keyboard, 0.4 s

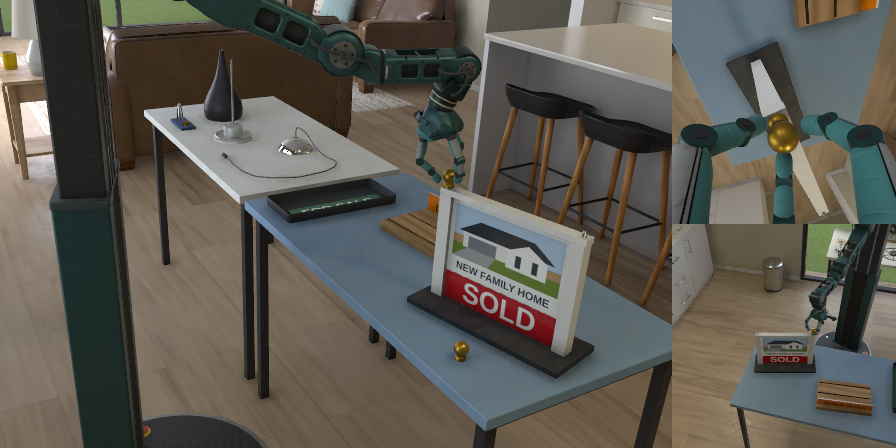R 271 573 1545, 28 96 -3, 95 -28 -12, 40, tips 0 -28 152, 24 14 152, -24 14 152. Base. Camera 890, 1 41 91, 100 -3 0

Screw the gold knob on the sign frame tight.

> q48
